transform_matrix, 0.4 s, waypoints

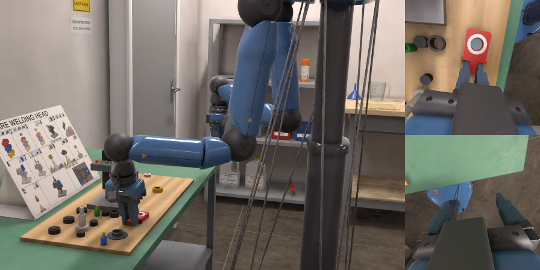R 292 -325 970, 0 0 -100, 0 -100 0, 94. L 391 330 889, -3 -26 -97, -99 11 0, 15. Base. Camera -88 1485 1395, 23 -95 -21, -97 -24 3
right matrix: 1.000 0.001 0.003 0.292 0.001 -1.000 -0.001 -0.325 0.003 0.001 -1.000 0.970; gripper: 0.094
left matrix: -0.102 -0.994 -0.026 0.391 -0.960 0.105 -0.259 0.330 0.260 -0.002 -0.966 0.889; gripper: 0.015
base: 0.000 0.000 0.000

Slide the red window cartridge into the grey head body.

left matrix: 0.293 -0.953 0.080 0.379 -0.920 -0.304 -0.248 0.290 0.260 -0.001 -0.966 0.929; gripper: 0.000
